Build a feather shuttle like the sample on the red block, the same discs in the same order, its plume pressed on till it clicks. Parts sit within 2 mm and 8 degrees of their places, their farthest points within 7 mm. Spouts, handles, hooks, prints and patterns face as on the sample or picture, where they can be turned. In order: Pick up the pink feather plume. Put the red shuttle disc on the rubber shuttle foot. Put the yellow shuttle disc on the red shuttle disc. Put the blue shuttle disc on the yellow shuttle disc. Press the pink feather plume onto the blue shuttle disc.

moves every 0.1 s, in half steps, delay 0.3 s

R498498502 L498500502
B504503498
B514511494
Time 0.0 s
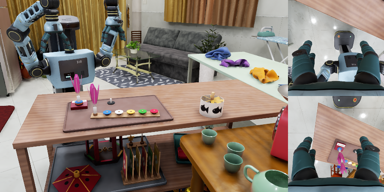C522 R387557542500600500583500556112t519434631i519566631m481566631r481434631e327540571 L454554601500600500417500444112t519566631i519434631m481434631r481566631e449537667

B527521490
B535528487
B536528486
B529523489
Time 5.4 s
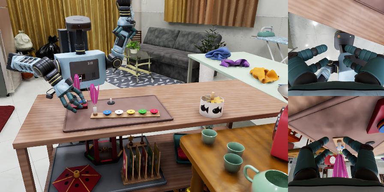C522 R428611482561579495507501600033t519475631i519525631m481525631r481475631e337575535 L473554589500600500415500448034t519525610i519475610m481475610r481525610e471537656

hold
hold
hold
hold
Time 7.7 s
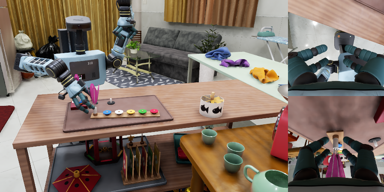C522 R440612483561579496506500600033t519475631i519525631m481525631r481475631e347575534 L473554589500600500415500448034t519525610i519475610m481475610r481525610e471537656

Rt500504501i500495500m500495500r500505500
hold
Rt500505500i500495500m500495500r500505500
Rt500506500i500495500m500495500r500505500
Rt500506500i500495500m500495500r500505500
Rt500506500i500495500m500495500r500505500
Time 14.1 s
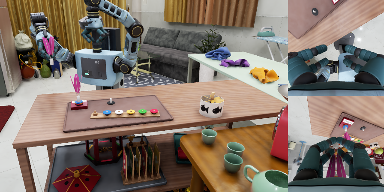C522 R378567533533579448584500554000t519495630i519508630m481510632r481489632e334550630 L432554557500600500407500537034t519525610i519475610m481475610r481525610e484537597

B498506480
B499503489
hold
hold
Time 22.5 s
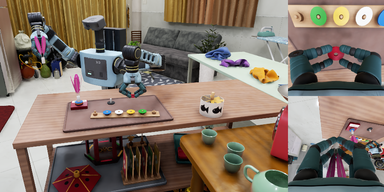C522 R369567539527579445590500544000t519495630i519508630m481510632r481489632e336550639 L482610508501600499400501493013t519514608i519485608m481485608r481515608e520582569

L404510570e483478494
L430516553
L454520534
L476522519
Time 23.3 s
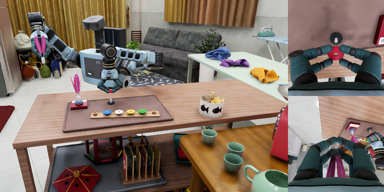C522 R369567539527579445590500544000t519495630i519508630m481510632r481489632e336550639 L457614526501600500400501493013t519514608i519485608m481485608r481515608e517579568

hold
Ri500496499
hold
hold
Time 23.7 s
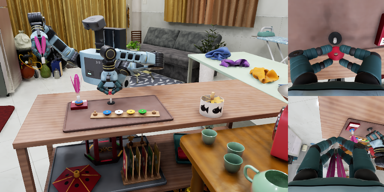C522 R369567539527579445590500544000t519495630i519508631m481510632r481489632e336550639 L456615526500600500400500493013t519514608i519485608m481485608r481515608e517579568

L502502488
L505506475
L506512471
L505518479
L503518490
L500518498
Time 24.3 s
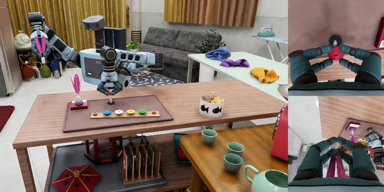C522 R369567539527579445590500544000t519495630i519508631m481510632r481489632e336550639 L457616523500600500400500493013t519514608i519485608m481485608r481515608e516579567

L498518502
L498518502
L500524502
L500530502
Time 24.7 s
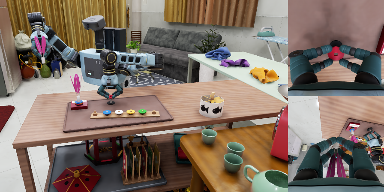C522 R369567539527579445590500544000t519495630i519508631m481510632r481489632e336550639 L457619521500600500400500493013t519514608i519485608m481485608r481515608e516580567

L500532502
L500528504
L500518504
Ri500497498
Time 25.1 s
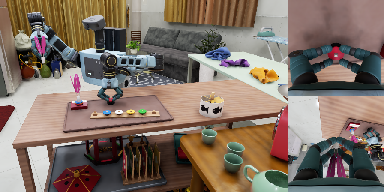C522 R369567539527579445590500544000t519495630i519508631m481510632r481489632e336550639 L457624521500600500400500493013t519514608i519485608m481485608r481515608e517582567

L498502502
hold
Ri500497499
hold
Lt500499500i500503499m500502499r500497499
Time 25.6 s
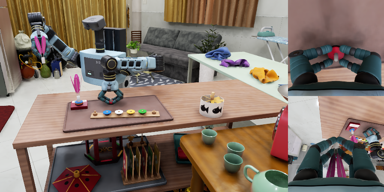C522 R369567539527579445590500544000t519495630i519509630m481510632r481489632e336550639 L457626521500600500400500493013t519514608i519485608m481485608r481515608e518583567

Lt500504500i500498500m500497500r500502500
Lt500509501i500492501m500492501r500508501
Lt500511501i500490501m500490501r500510501
Lt500509502i500489502m500490502r500511502
Lt500504501i500494501m500494501r500505501
Li500498500m500498500
hold
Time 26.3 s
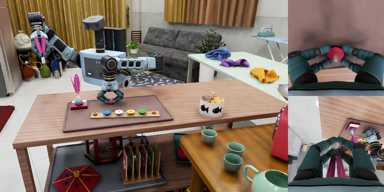C522 R369567539527579445590500544000t519495630i519509630m481510632r481489632e336550639 L457626521500600500400500493029t519523609i519478609m481478609r481522609e517583566

L500492502
L500480502
Ri500496499 L502464500
L507448493
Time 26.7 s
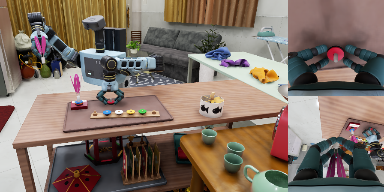C522 R369567539527579445590500544000t519495630i519509630m481510632r481489632e336550639 L457626521500600500400500493035t519526610i519475609m481475609r481525610e518583566

L521442475e490476499
L540442449e485476496
L561450424e481478492
L575460406e474480487
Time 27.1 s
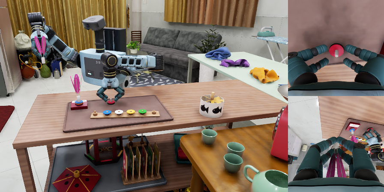C522 R369567539527579445590500544000t519495630i519508631m481510632r481489632e336550639 L459619519500600500400500493035t519526610i519475609m481475609r481525610e517581566

L582470397
L583480393
L582490397
L577498406
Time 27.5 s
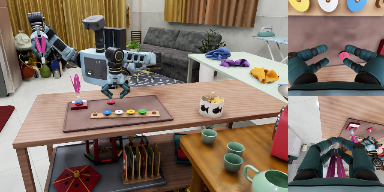C522 R369567539527579445590500544000t519495630i519508631m481510632r481489632e336550639 L469612505499600501400500493035t519526610i519475609m481475609r481525610e513577565

L563506424
L542516450
L523520473
L511520489
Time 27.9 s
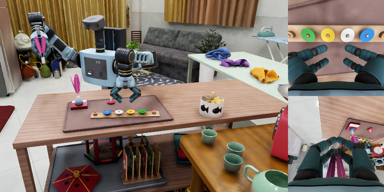C522 R369567539527579445590501544000t519495630i519508631m481510632r481489632e336550639 L482612490499600501400499493035t519526610i519475609m481475609r481525610e505576560

L504516498
hold
Ri500497498
hold
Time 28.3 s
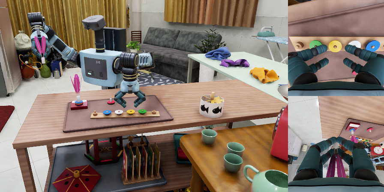C522 R369567539527579445590500544000t519495630i519508631m481510632r481489632e336550639 L485615486500600501400500493035t519526610i519475609m481475609r481525610e503577558

hold
L500506502
L502514502
L502526502
L500532502
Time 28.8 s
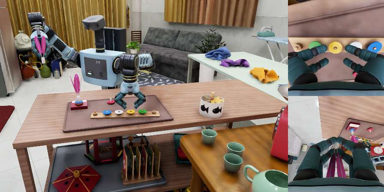C522 R369567539527579445590500544000t519495630i519508630m481510632r481489632e336550639 L485616486500600500400500493035t519526610i519475609m481475609r481525610e503577558

L500532502
L500526502
L500516504
L499508504
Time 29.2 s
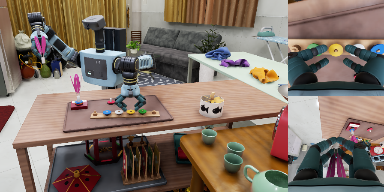C522 R369567539527579445590500544000t519495630i519508630m481510632r481489632e336550639 L485620486500600500400500493035t519526610i519475609m481475609r481525610e505579558

hold
hold
hold
Lt500496499i500505500m500505500r500496499
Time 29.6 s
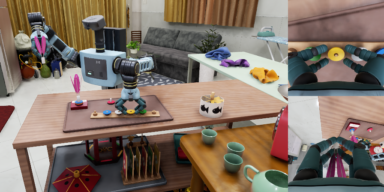C522 R369567539527579445590500544000t519495630i519508630m481510632r481489632e336550639 L485623486500600500400500493035t519526610i519475609m481475609r481525610e506580559

hold
Lm500505500r500496500
Lt500495500i500505500m500505500r500495500
Lt500495500i500505500m500505500r500495500
Lt500495500i500505500m500505500r500495500
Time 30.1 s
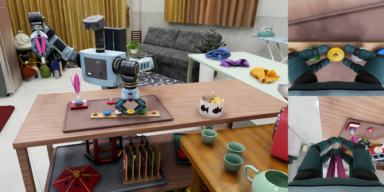C522 R369567539527579445590500544000t519495630i519508630m481510632r481489632e336550639 L485623486500600500400500493028t519522609i519479609m481479609r481523609e506580559

Lt500495500i500505500m500505500r500495500
Lt500495500i500503500m500505500r500499500
Lt500499499i500502498m500502498r500498498
Lt500499498i500504497m500504497r500496497
